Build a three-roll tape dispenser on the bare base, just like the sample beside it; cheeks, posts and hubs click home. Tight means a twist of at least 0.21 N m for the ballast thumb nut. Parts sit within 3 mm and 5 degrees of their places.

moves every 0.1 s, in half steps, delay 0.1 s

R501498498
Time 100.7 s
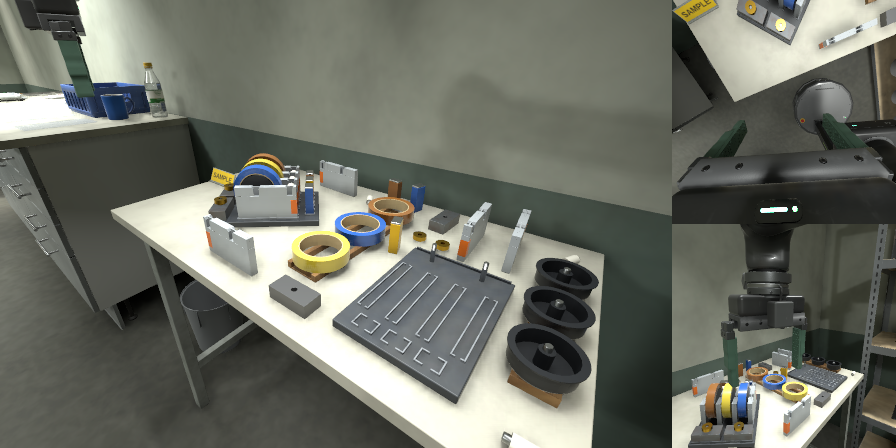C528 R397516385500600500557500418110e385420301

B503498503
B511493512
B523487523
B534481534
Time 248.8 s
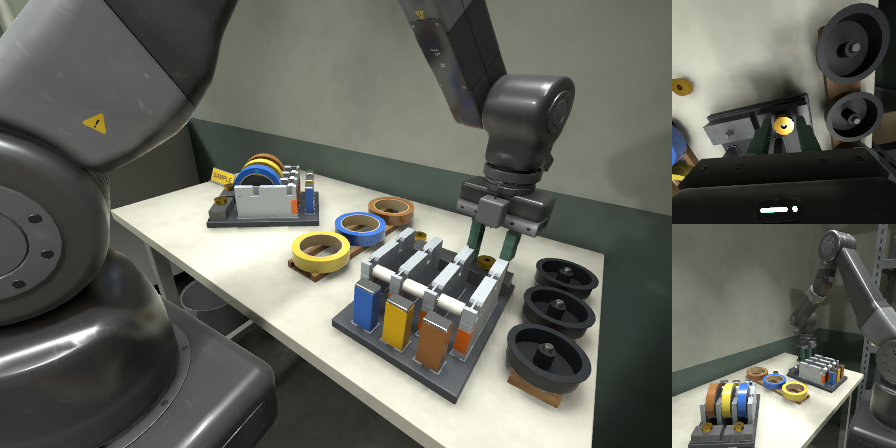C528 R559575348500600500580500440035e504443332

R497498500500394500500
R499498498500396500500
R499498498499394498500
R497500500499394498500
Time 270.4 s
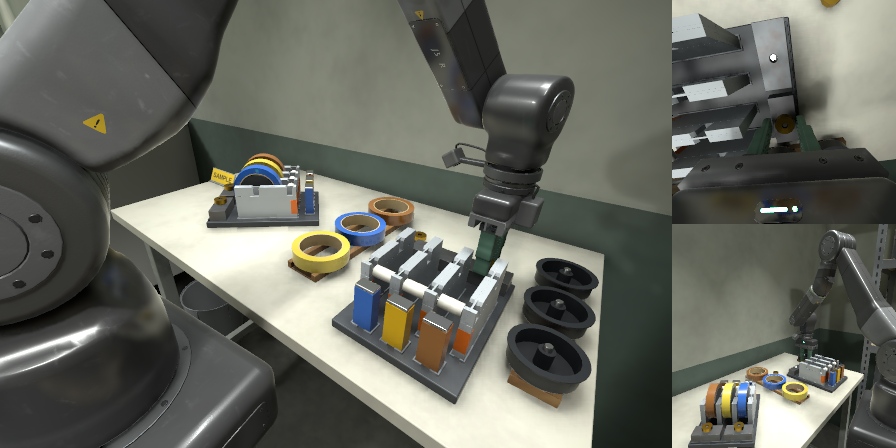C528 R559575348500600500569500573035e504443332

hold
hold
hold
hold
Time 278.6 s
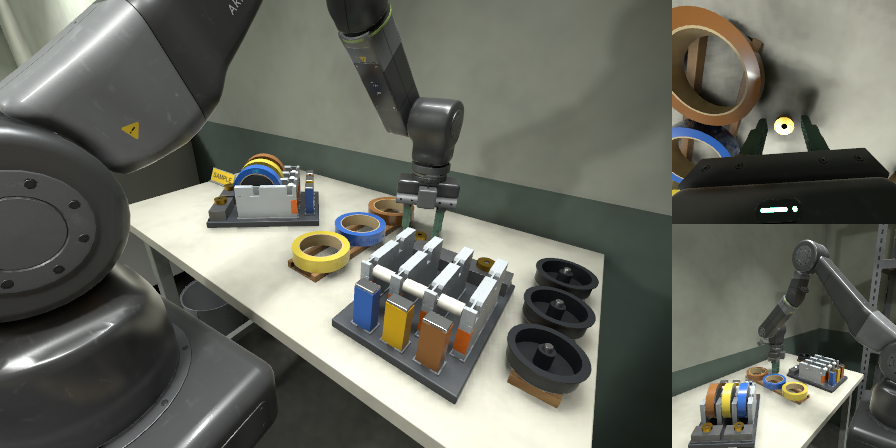C528 R544585388500600501597500476048e497453356

R499498498500500500460
R499498498500500500460
R499498498500500500460
hold
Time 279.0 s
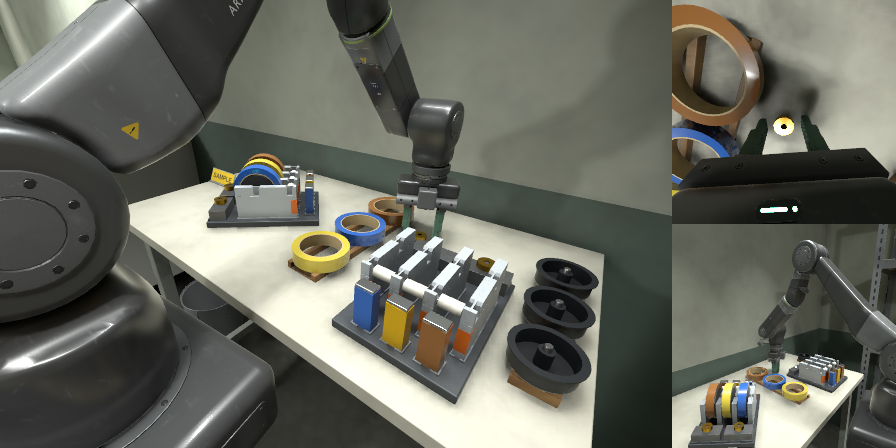C528 R544586387500600500597500476034e497453356

R498498501499500498467
hold
R497498500500500500500
hold
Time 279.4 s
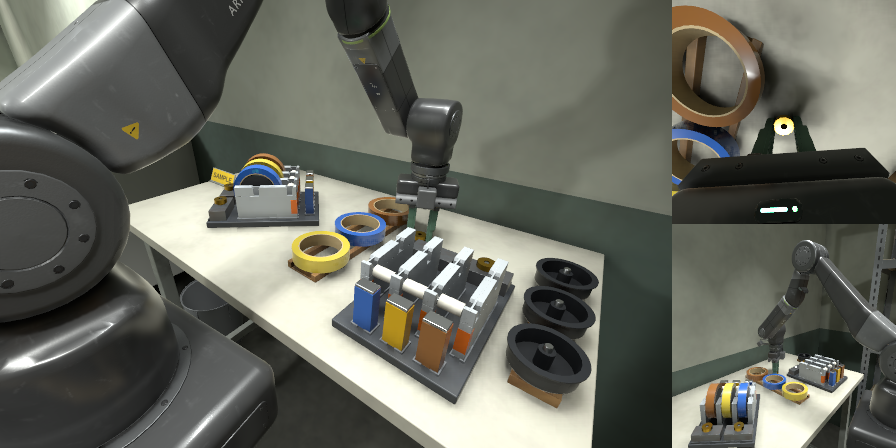C528 R544586388500600500597500477026e496453356

hold
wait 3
R499486498
R499470498
R499446496500494500500
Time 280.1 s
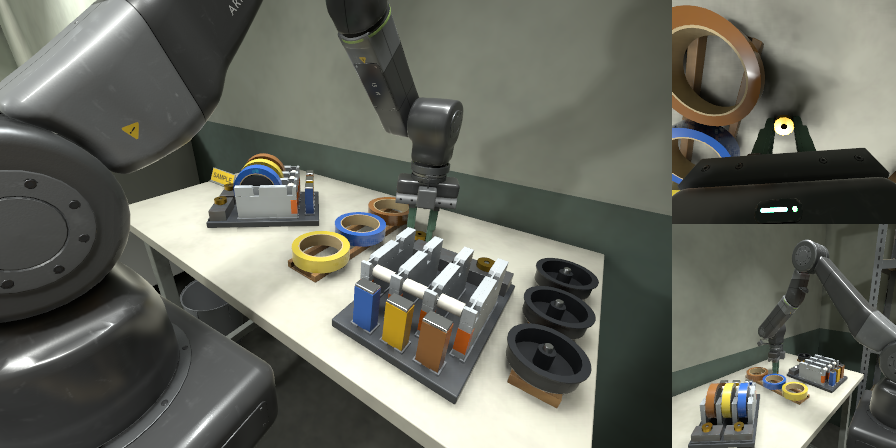C528 R544584388500600500597500476026e495452355

R500428493500484500500
R498422487500468500500
R498432480500452500500
R498454474500440500500
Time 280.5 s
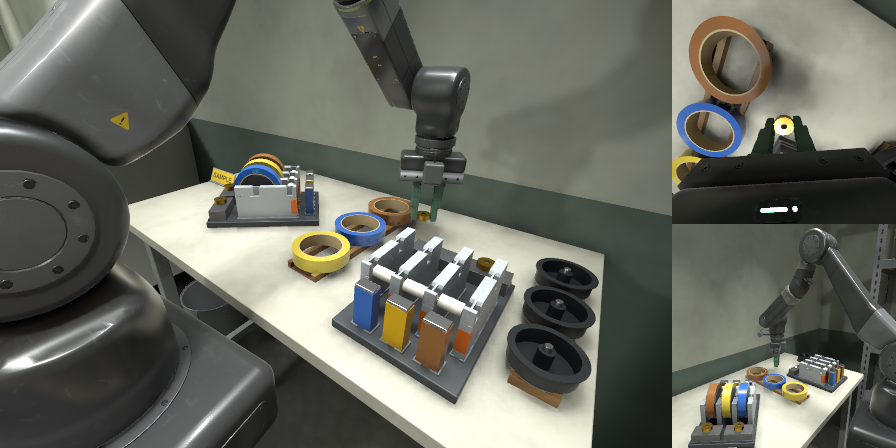C528 R544569386500600500600500494026e490443347

R497474472500432500500
R497488472500428500500
R499492471499426498500
R498494470499426498500
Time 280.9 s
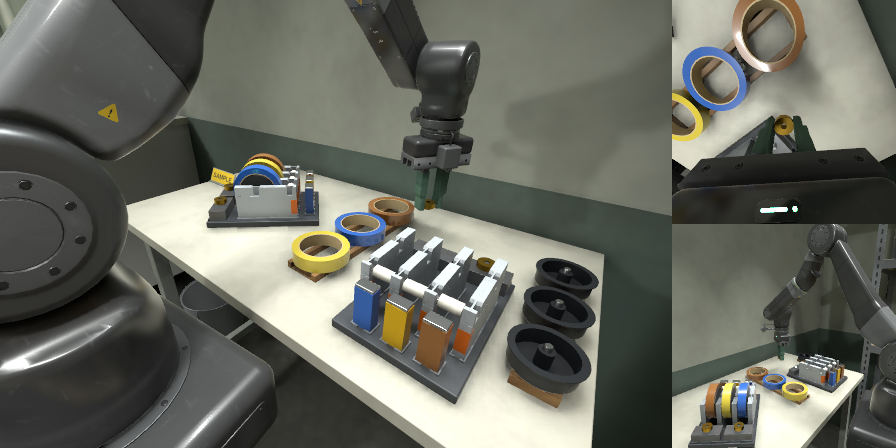C528 R544564380500600500590500543026e489440343

R496494471500428500500
R499494471500428500500
R499494471500426500500
R497494472500426500500
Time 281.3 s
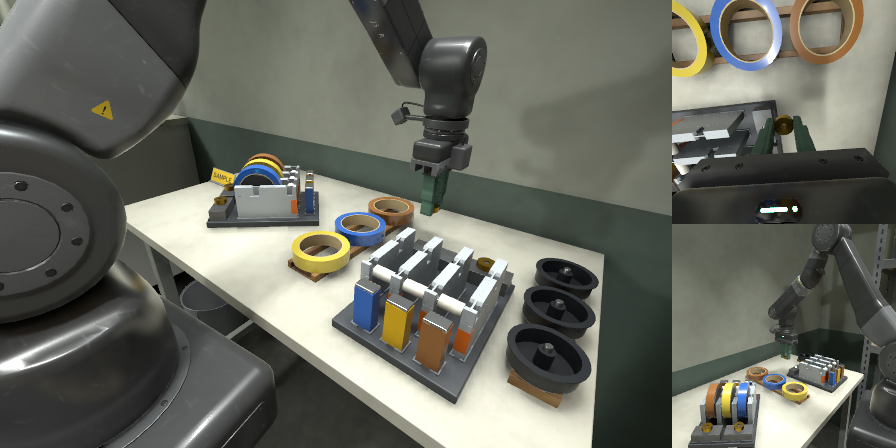C528 R544563374500600500555500584026e489438340

R496494471500428500500
R498494470500428500500
R498496470500426500500
R497502472499428498500
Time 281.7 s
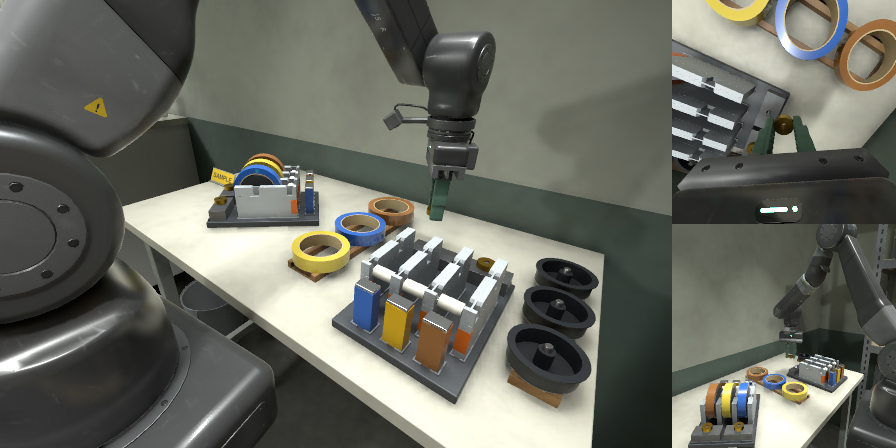C528 R543562368500600500504500600026e488436336

R498508474500432497500
R496520478502444499500
R497530482500458500500
R499530491500474500500
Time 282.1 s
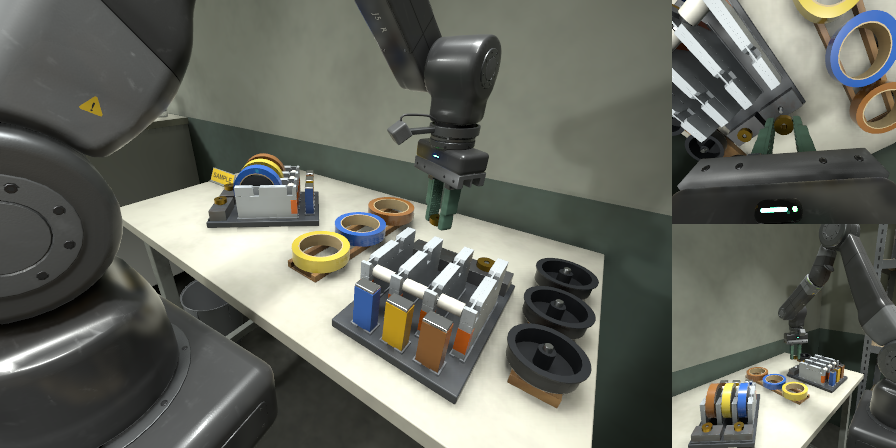C528 R543566363500600501459500591026e490436336

R499524496500488500500
R498514497
hold
hold
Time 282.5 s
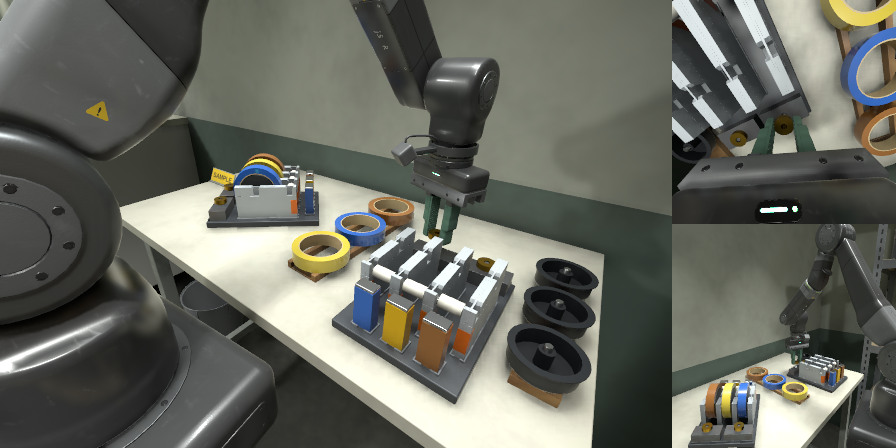C528 R543570362500600500451500587026e492438337

hold
hold
R498504501
R498512501
R497514500
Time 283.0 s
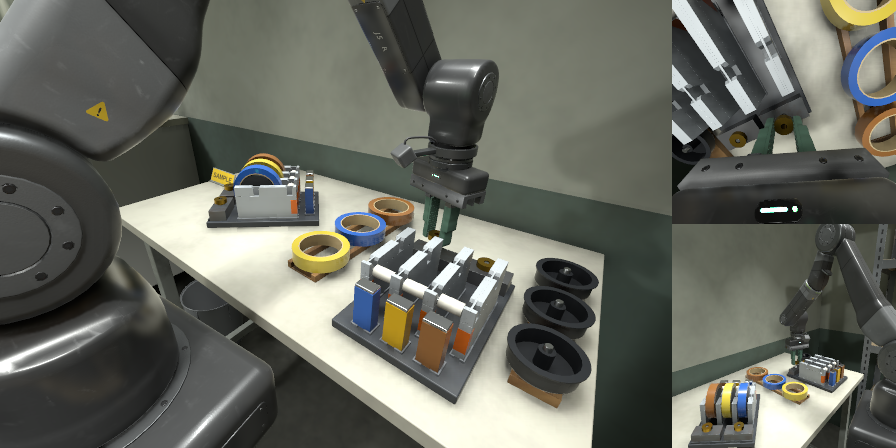C528 R543572362500600500452500587026e493439338

R499512498
R498510497
R499510498
hold
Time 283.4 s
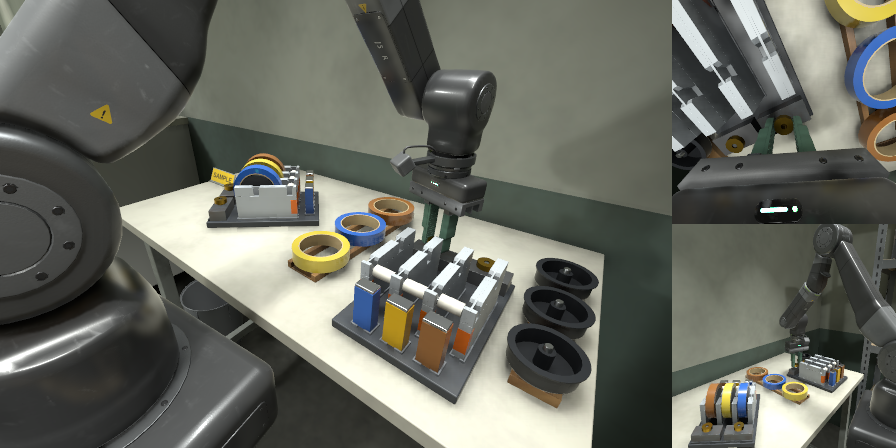C528 R543574362500600500452500587026e494440339

hold
hold
R496502498500546500500
R496502498500592500500
R496500498500612500500
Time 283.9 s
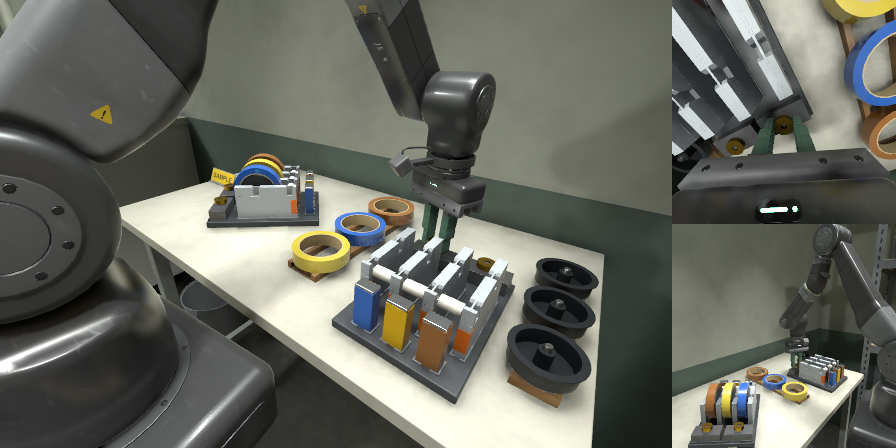C528 R543574362501600500472500596026e494440339

R496500498501614502500
R496500498501612502500
R498500497500612500500
R499500498500614500500
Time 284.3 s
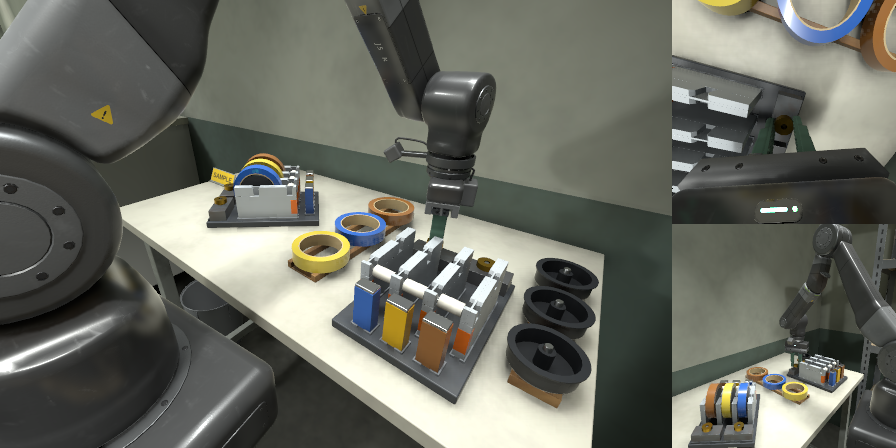C528 R543574362500600500552500586025e494440339

R497500500500614500500
R497500500500612500500
R497500500501612502500
R499500498501612502500
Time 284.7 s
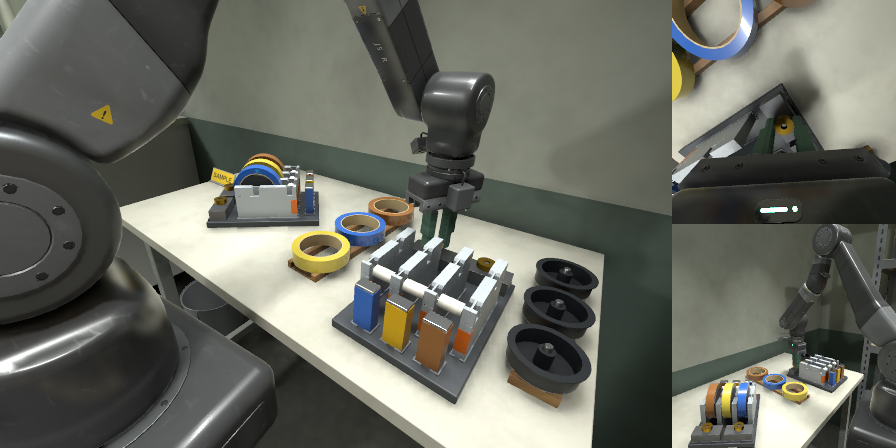C528 R543574362500600500598500519025e494440339

R499500498500612500500
R499500498500612500500
R497500500501612502500
R499500498501612502500
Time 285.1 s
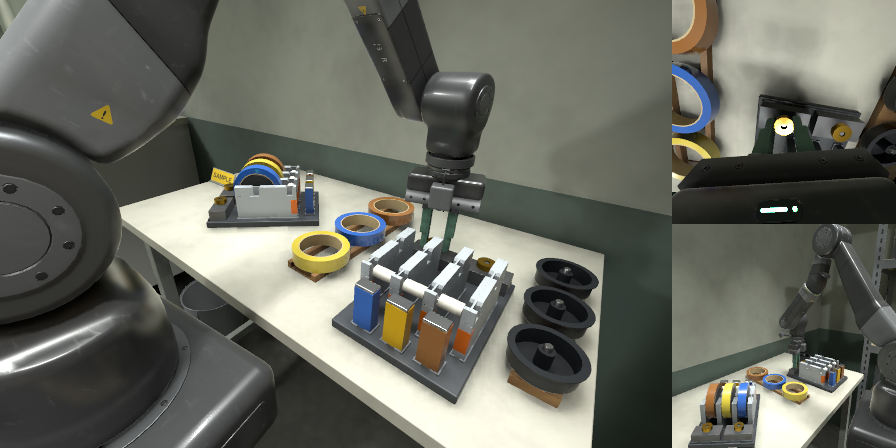C528 R543574362500600500580500441025e494440339

R499500498500612500500
R499500498500612500500
R499500498502612499500
R499500498502612499500
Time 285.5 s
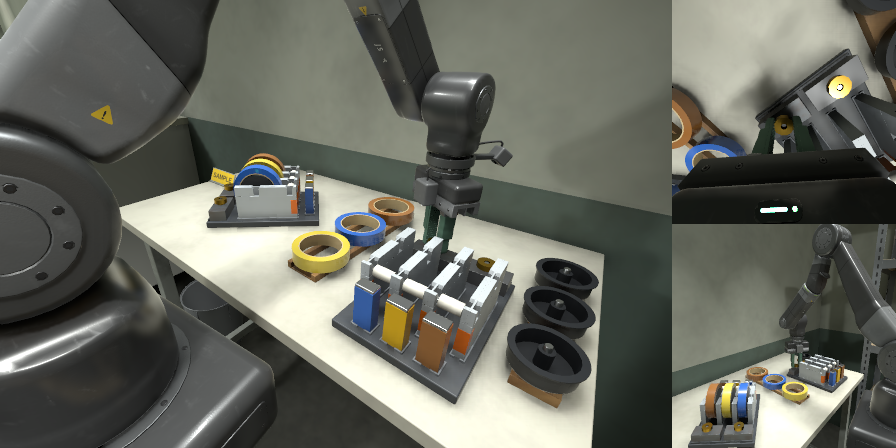C528 R543574362500600500511500401025e494440339

R499500498500612500500
R499500498500612500500
R499500498502612499500
R499500498500612500500
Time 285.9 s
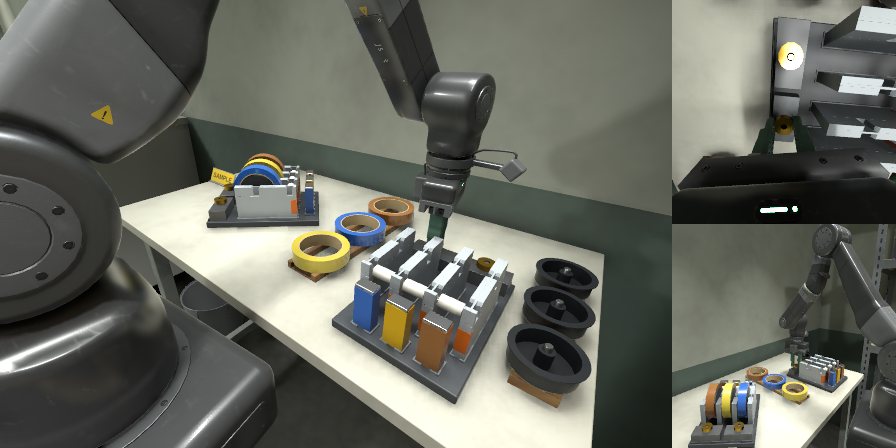C528 R543575362500600500434500425025e494440339

R499500498500612500500
R499500498500612500500
R499498498500612500500
R499498498500612500500
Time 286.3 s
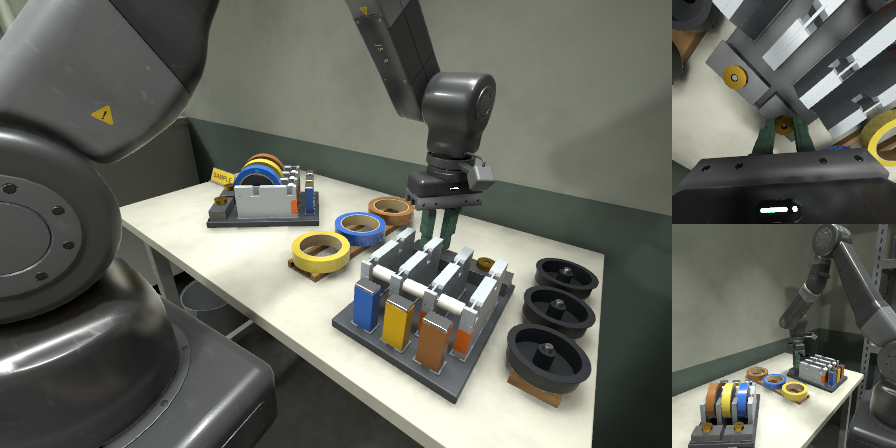C528 R543575362500600500400500498025e494440339

R498500497500604500510
R498498497500566500500
R498498497500524500500
hold
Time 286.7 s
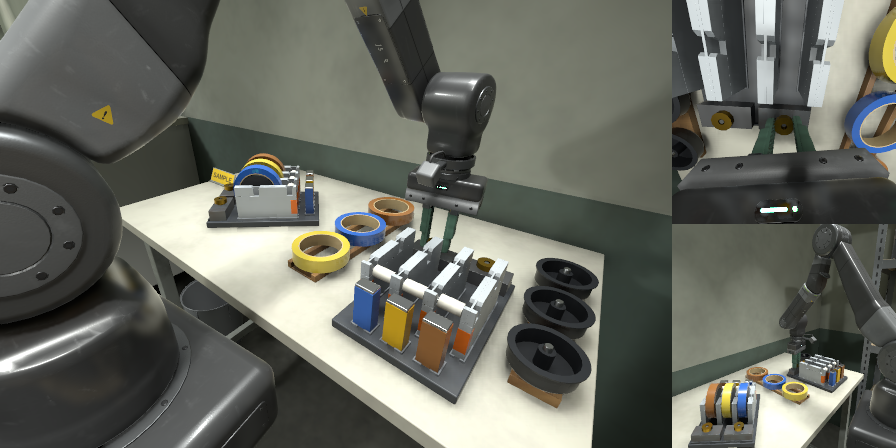C528 R543575362500600500417500555025e494440339

hold
hold
R498500501500492500500
R498500501500456500500
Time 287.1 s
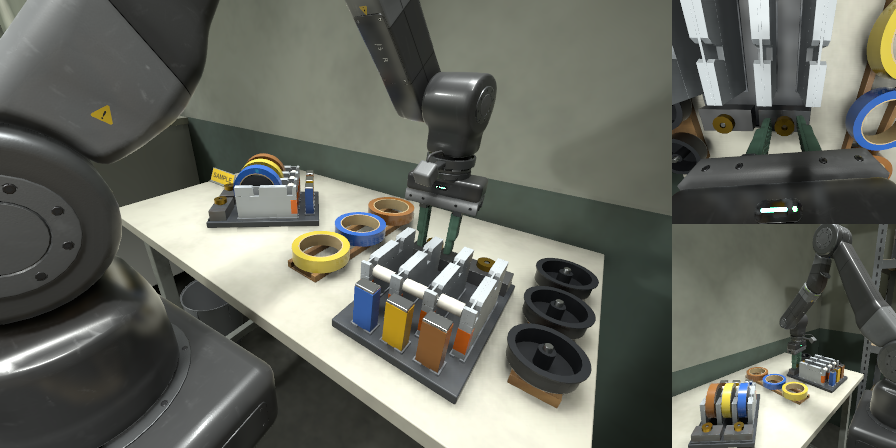C528 R543575362500600500416500555035e494440339

R498498501500418500500
R499498498502398499500
R499498498502394499500
R499498498500394500500
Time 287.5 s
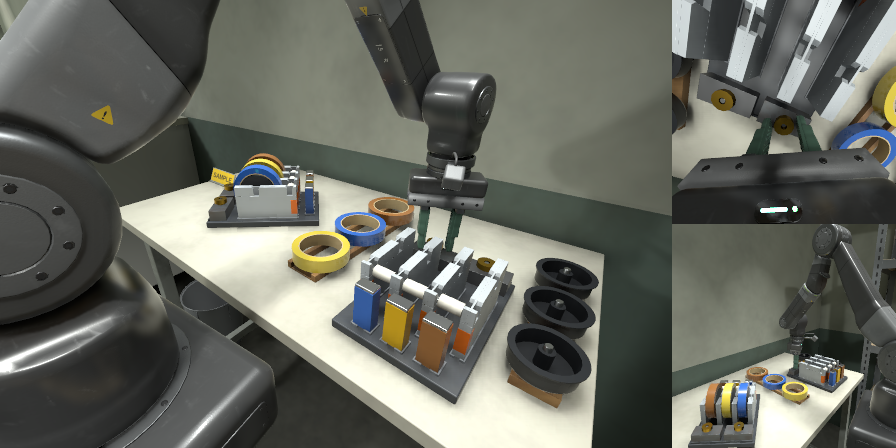C528 R543575362500600500400500498035e494440339

R497498500500394500500
R497500500500394500500
R499500498500394500500
R500498500500394500500
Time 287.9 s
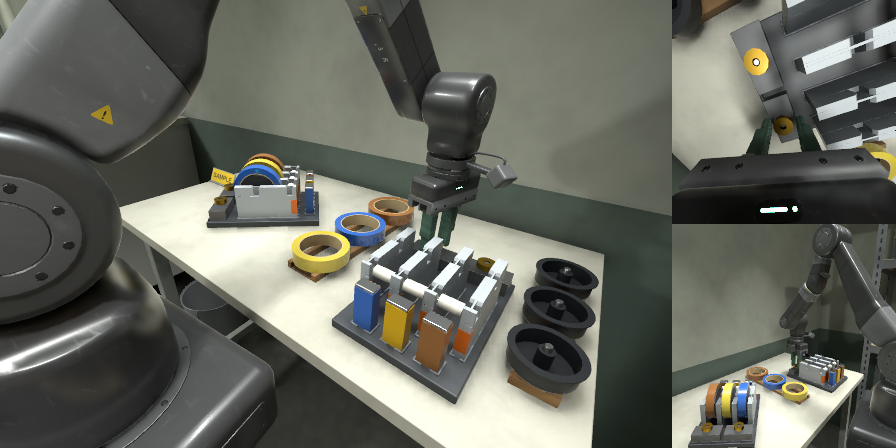C528 R543575362500600500431500428035e494440339

R499498498500394500500
R497498500502394499500
R497498500502394499500
R499498498499394498500
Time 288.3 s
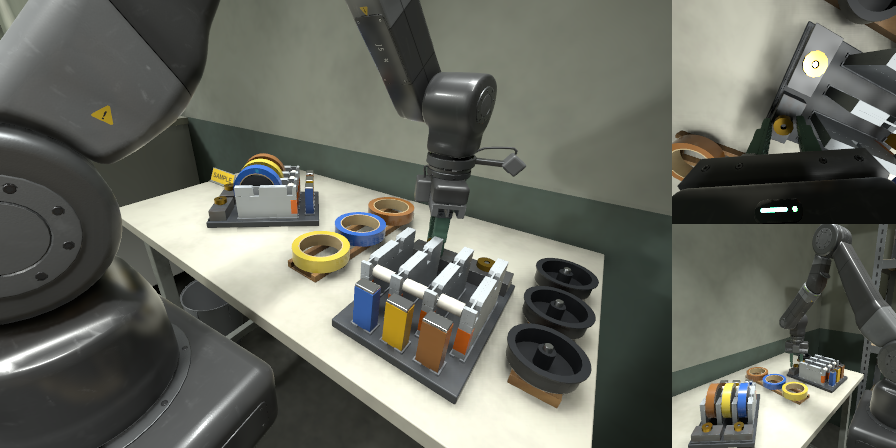C528 R543575362500600501502501400035e494440339

R499500498499394498500
R497500500500394500500
R497498500500394500500
R499498498500394500500
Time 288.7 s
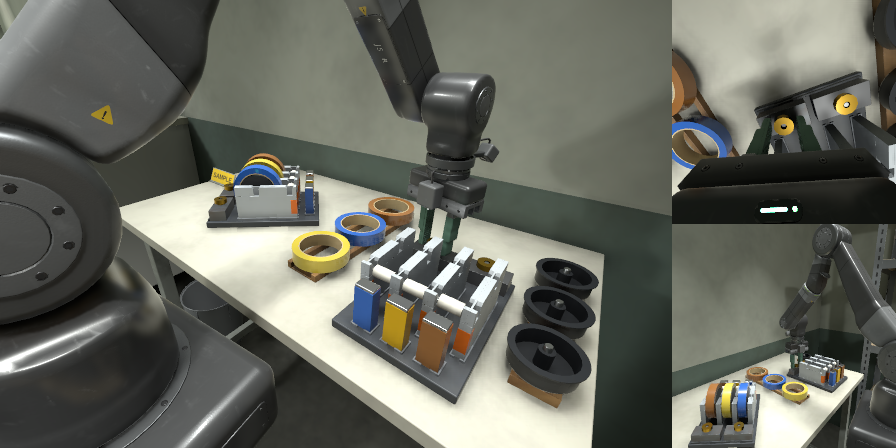C528 R543575362500600500572500431035e494440339

R499498498500394500500
R499498498500396500500
R499498498500396500500
R498500501500394500500
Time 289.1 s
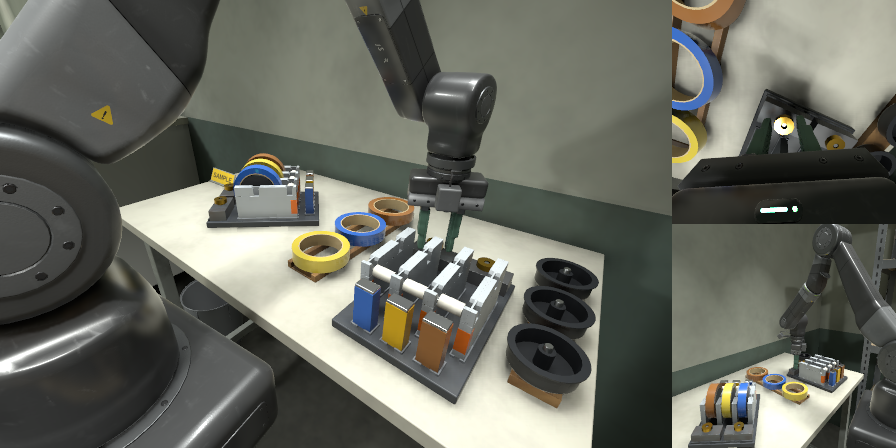C528 R543575362500600500600500502035e494440339

R498500501502394499500
R499498498502394499500
R498498497499394498500
R499498498499394498500
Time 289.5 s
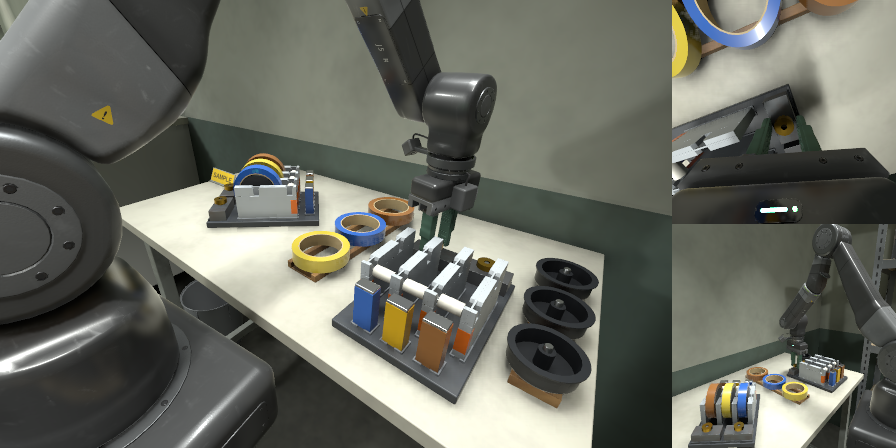C528 R543575362500600500569500572035e494440339

R498498501500394500500
R497498500500394500500
R497500500500402500500
R499500498502438499500
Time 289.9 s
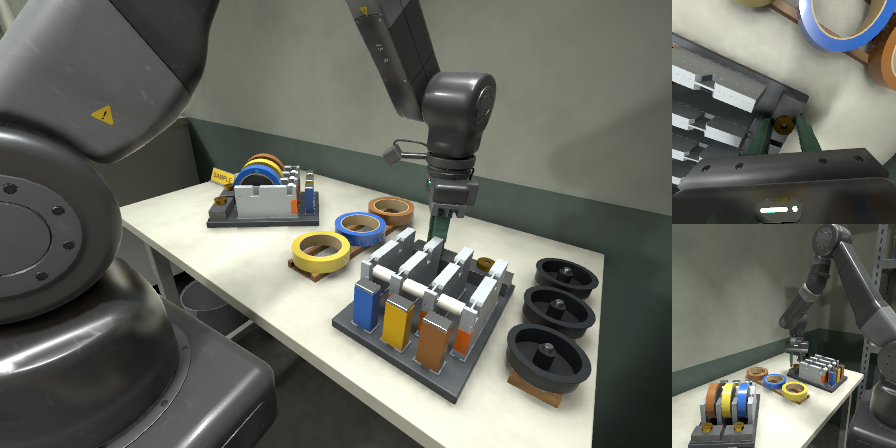C528 R543575362500600500499500600035e494440340

R499498498502476499500
R499498498500496500500
R497498500500500500465
hold
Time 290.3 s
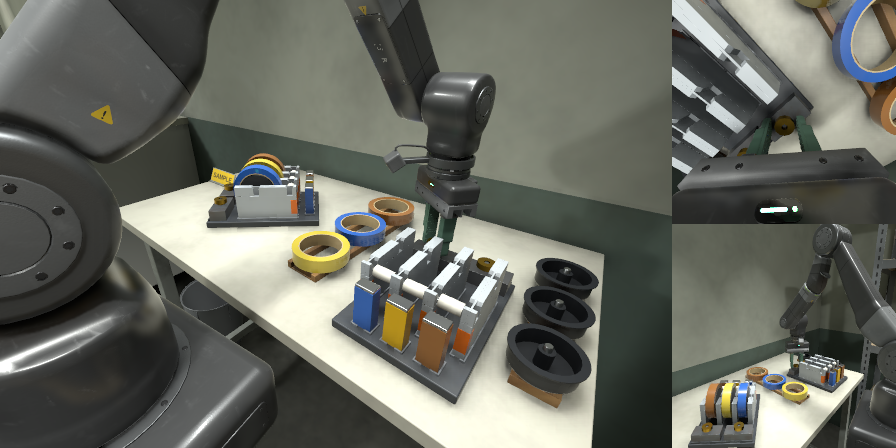C528 R543575362500600500480500598035e494440339

hold
hold
hold
hold
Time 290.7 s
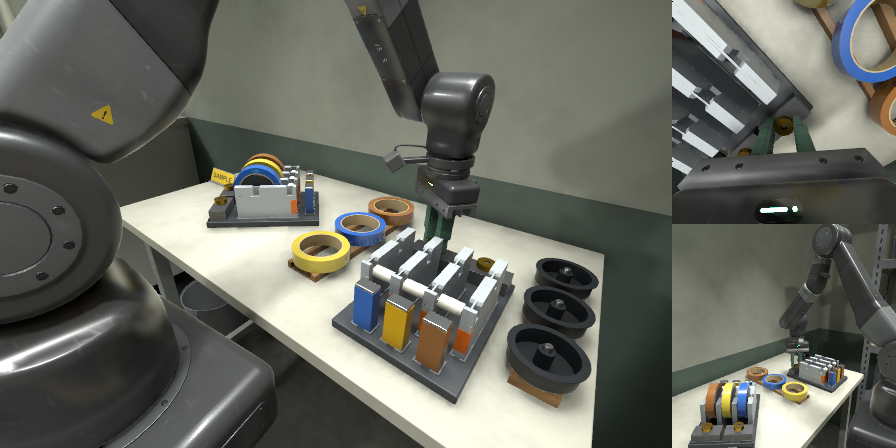C528 R543575362500600500480500598025e494440339

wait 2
R499498498500544500500
R499498498500588500500
R499498498500604500500
R499498498500606500500
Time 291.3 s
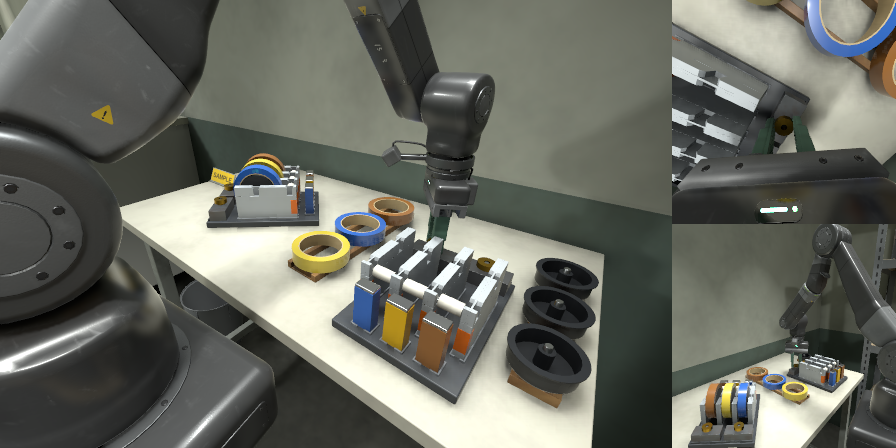C528 R543575362500600500530500595025e494440339

R499498498500606500500
R499498498500606500500
R499498498500606500500
R498498497500606500500
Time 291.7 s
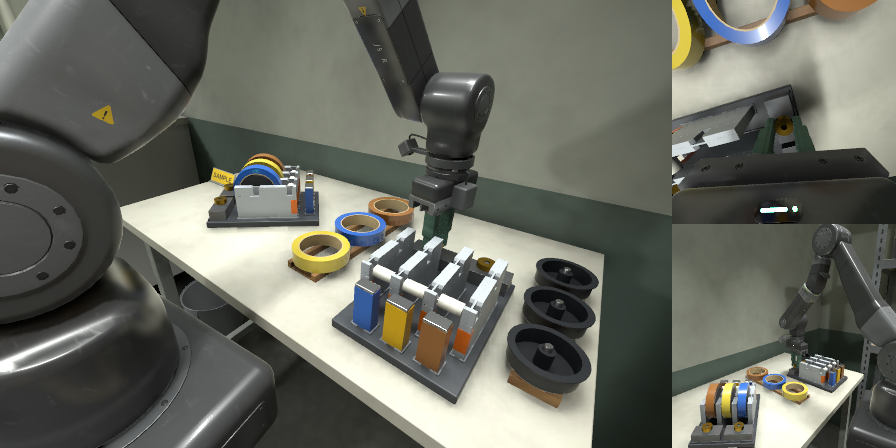C528 R543575362500600500589500546025e494440339

R498498497500606500500
R498498497501606502500
R498498497501606502500
R498498497500606500500
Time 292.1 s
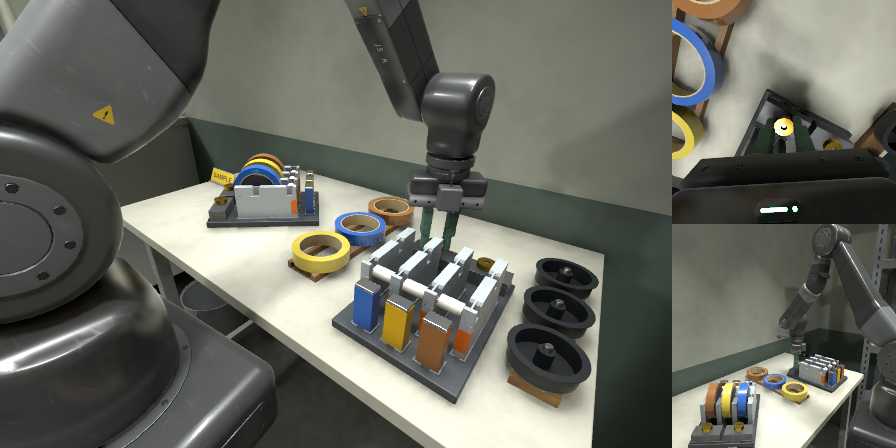C528 R543575362500600500595500470025e494440339

R498498497500606500500
R498498497500606500500
R498498497500606500500
R496498498500606500500
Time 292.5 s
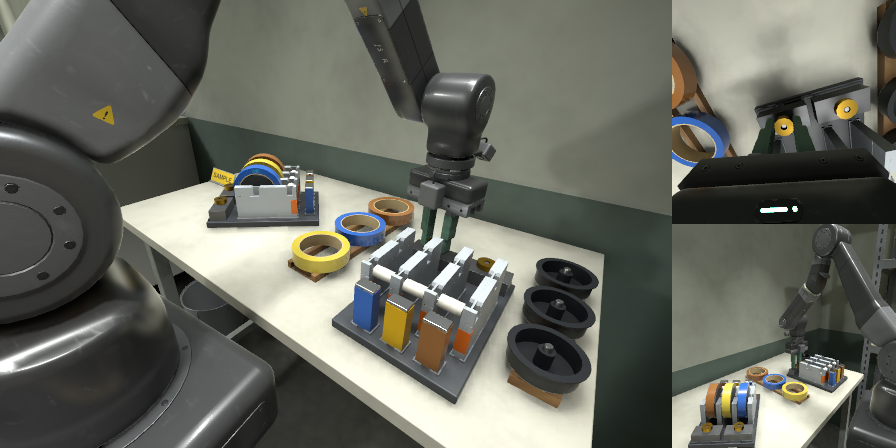C528 R543575362500600500546500411025e494440339

R496498498500606500500
R496498498500606500500
R496498498500606500500
R496498498500606500500
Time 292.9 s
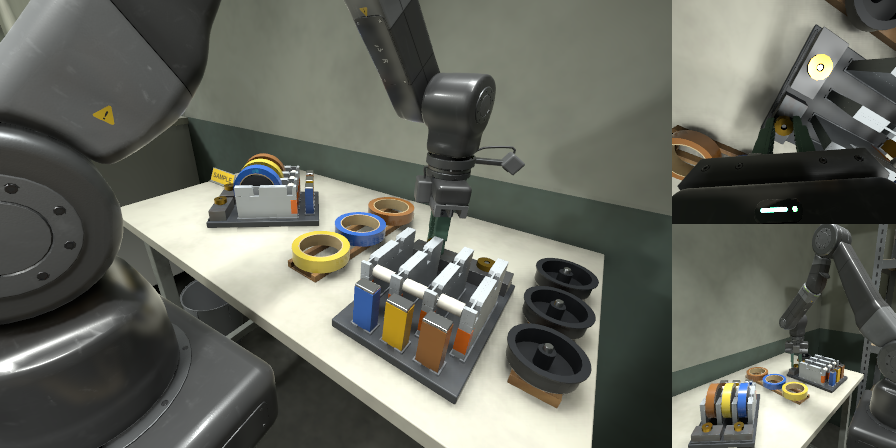C528 R543575362500600500470500405025e494441340

R496498498502606499500
R497498500502606499500
R497498500500606500500
R497496500500606500500
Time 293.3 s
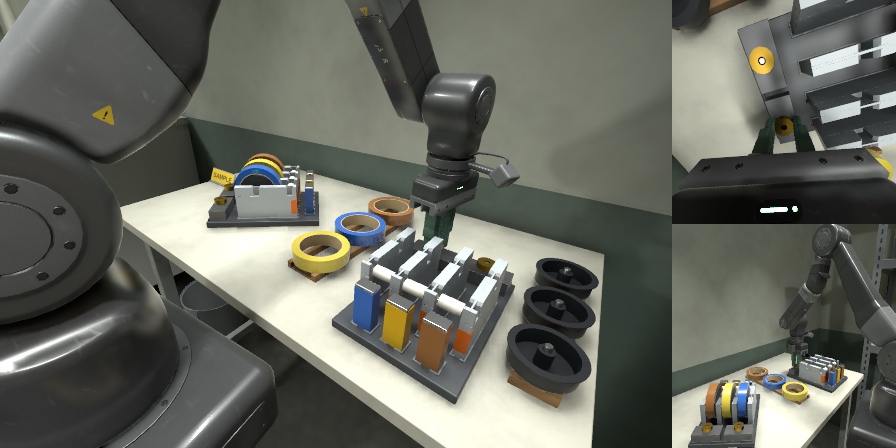C528 R543575362500600500411500454025e494441340

R497496500502606499500
R497496500502606499500
R497496500500606500500
R497496500500600500510
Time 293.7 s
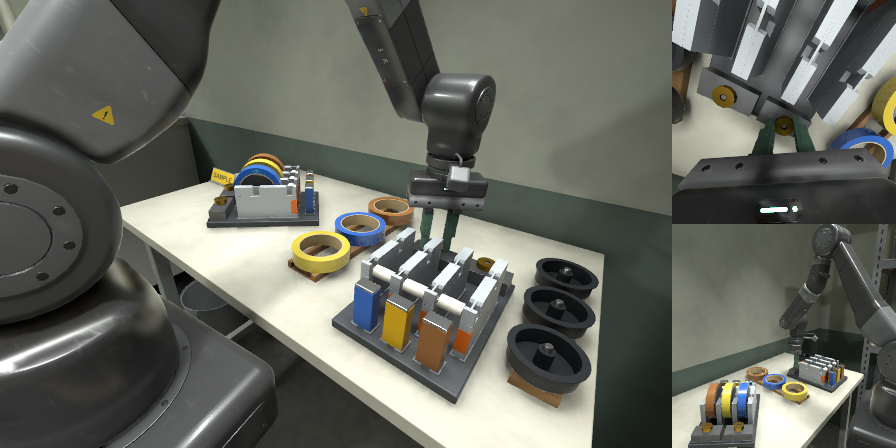C528 R543575362500600500405500530025e494441339

R497496500502564499500
hold
hold
R499500498500492500500
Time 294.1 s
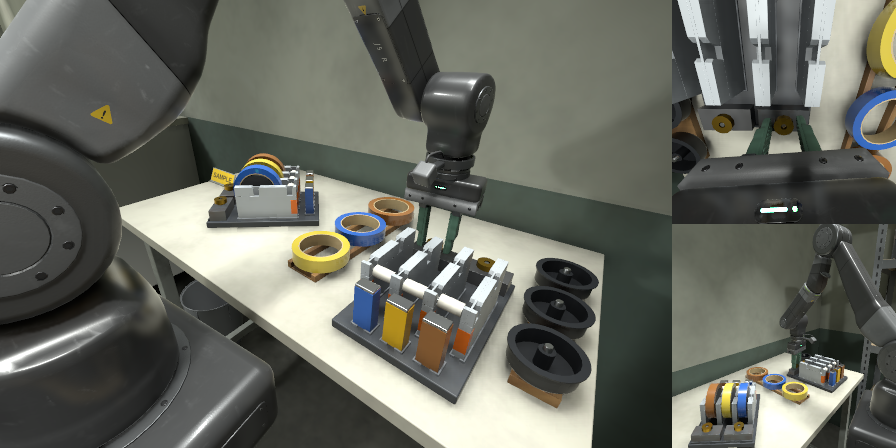C528 R543574362500600501417500555035e494440339

R500500500500456500500
R500498500500418500500
R499498498500398500500
R499498498500394500500
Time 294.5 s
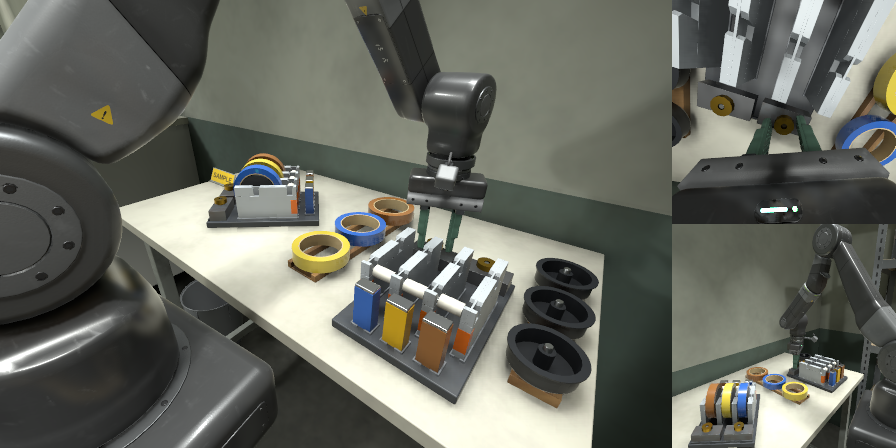C528 R543575362500600500400500508035e494440339

R497500500499394498500
R497500500499394498500
R497498500500394500500
R499498498500394500500
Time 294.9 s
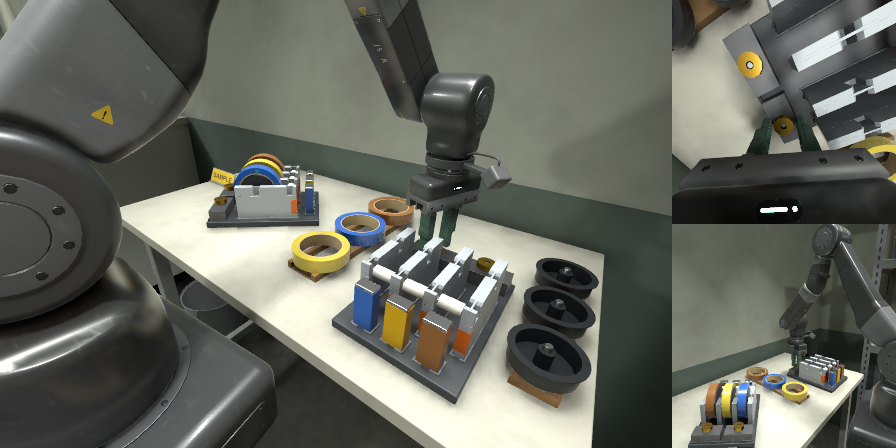C528 R543575362500600500424500435035e494440339

R499498498500394500500
R499498498500394500500
R499498498500394500500
R497498500500394500500
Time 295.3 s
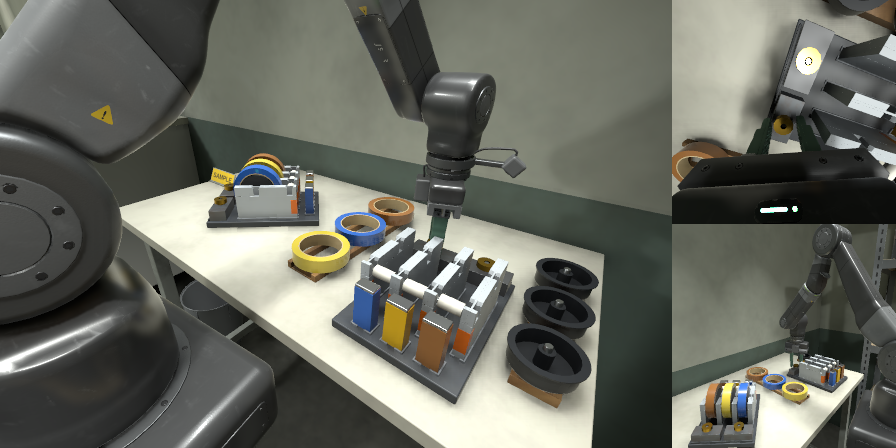C528 R543575362500600500492500400035e494440339

R497498500500394500500
R499500498500394500500
R499500498500394500500
R500498500500394500500
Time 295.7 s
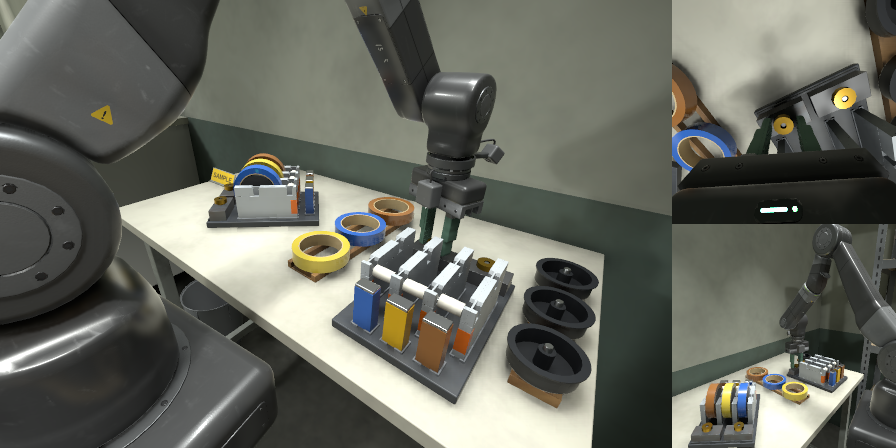C528 R543575362500600500565500424035e494440339

R498498501500394500500
R497498500500394500500
R496498498502394499500
R499498498502396499500
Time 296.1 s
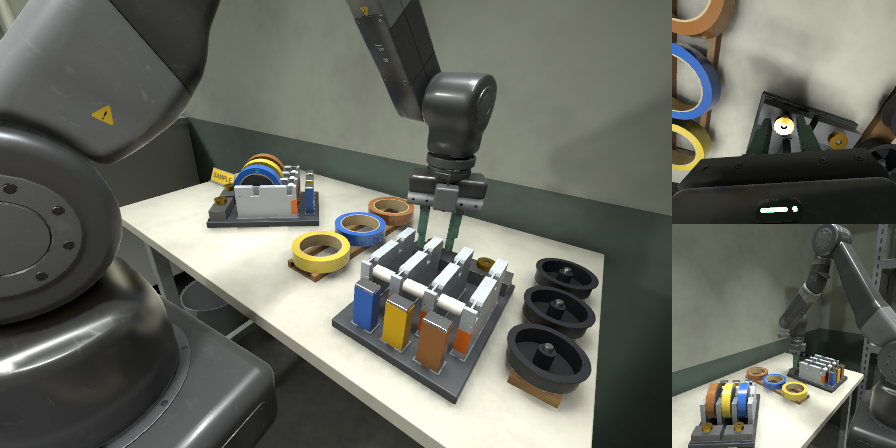C528 R543575362500600500600500493035e494440339

R499500498499396498500
R499500498499394498500
R497498500500394500500
R499498498500394500500
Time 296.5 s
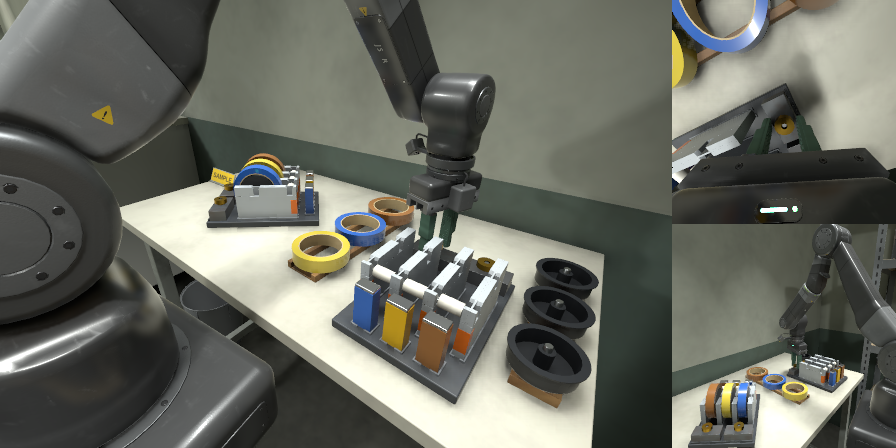C528 R543575362500600500576500565035e494440339

R500498500500394500500
R497498500500394500500
R497498500502394499500
R499498498502402499500
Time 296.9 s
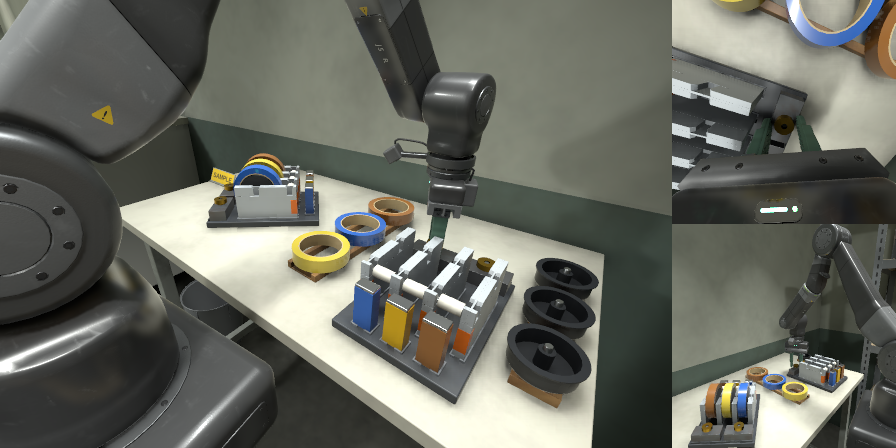C528 R543575362500600500508500600035e494440339

R499498498500438500500
R499500498500476500500
hold
R497498500500500500465
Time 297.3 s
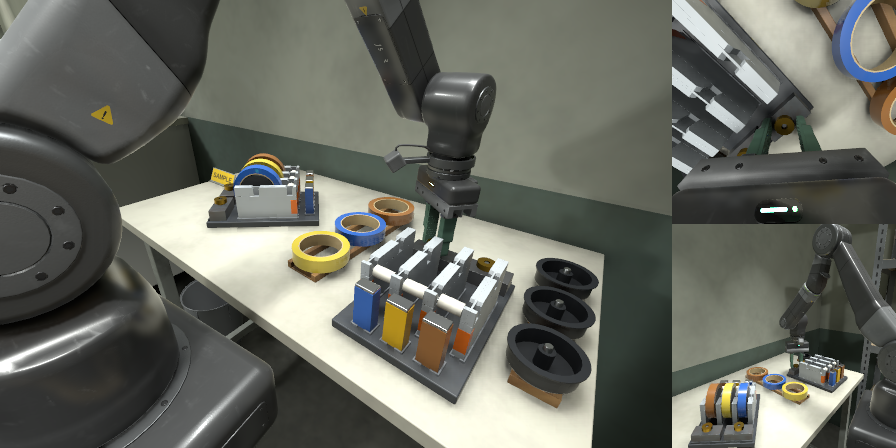C528 R543575362500600500480500598035e494440339

hold
hold
hold
hold
hold
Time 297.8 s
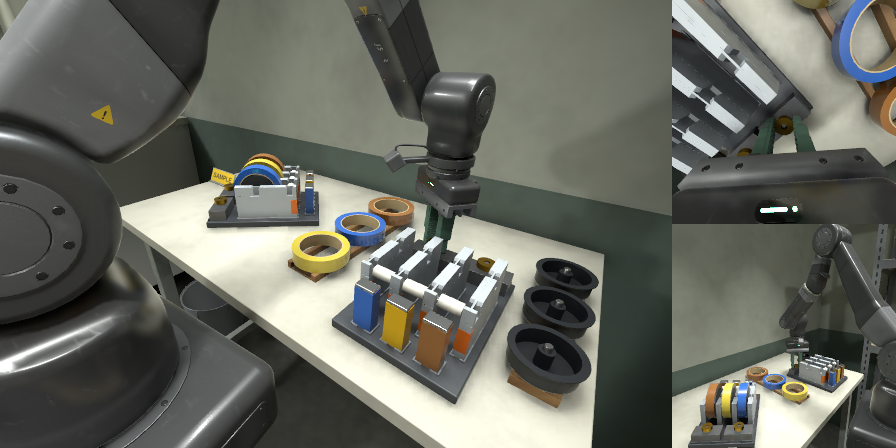C528 R543575362500600500480500598025e494440339

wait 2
R499500498500544500500
R499500498500588500500
R499498498500606500500
R499498498500606500500
